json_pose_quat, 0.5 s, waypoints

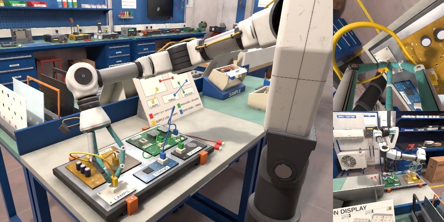R 427 94 931, -40 15 -90, 13 -97 -22, 4, tips 0 -10 198, 4 2 196, -8 8 198. Base. Camera 35 580 1377, 39 -84 -37, -90 -43 2
{"arm": {"position": [0.427, 0.094, 0.931], "rotation": [0.097, -0.971, -0.086, 0.199], "gripper": 0.004, "thumb": [0.000, -0.010, 0.198], "index": [0.004, 0.002, 0.196], "middle": [-0.008, 0.008, 0.198]}, "base": [0.000, 0.000, 0.000]}

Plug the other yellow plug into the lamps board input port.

{"arm": {"position": [0.422, 0.094, 0.923], "rotation": [0.097, -0.971, -0.087, 0.200], "gripper": 0.025, "thumb": [0.000, 0.012, 0.189], "index": [-0.019, -0.011, 0.184], "middle": [0.019, -0.011, 0.184]}, "base": [0.001, 0.000, 0.000]}
